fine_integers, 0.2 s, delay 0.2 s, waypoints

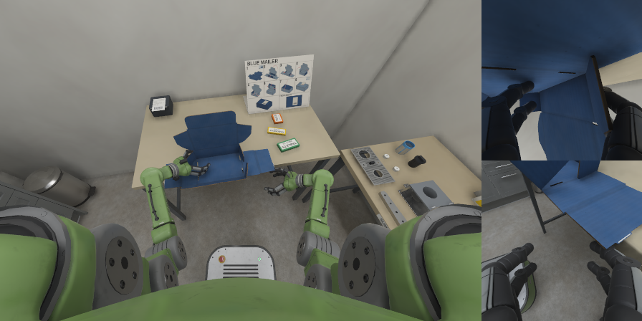R 473 -160 767, 27 71 -65, 93 -36 -1, 87, tips 18 -51 146, 18 52 147, -18 51 147, -18 -51 147. L 562 206 838, 65 -57 -51, 72 68 16, 86, tips 18 51 146, 18 -51 146, -18 -50 147, -18 50 147. Base. Head 0 57. Camera 100 0 1560, 54 0 -84, 0 -100 0
47329,-15953,76738,-20497,-14019,-9435,8696,1812,-5124,14645,1842,5171,14712,-1842,5095,14695,-1842,-5096,14668,56243,20600,83797,9278,19034,-3192,8599,1809,5100,14633,1842,-5099,14596,-1842,-5034,14655,-1842,5036,14672,0,0,0,-19,10024

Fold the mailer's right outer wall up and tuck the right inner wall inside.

47653,-15673,80653,-20407,-14089,-9453,8732,1813,-5110,14641,1842,5203,14710,-1842,5126,14694,-1842,-5128,14666,55941,20512,82956,9448,18724,-2730,8485,1794,4940,14634,1842,-5099,14796,-1842,-5071,14653,-1842,4756,14708,53,46,2,-27,10024
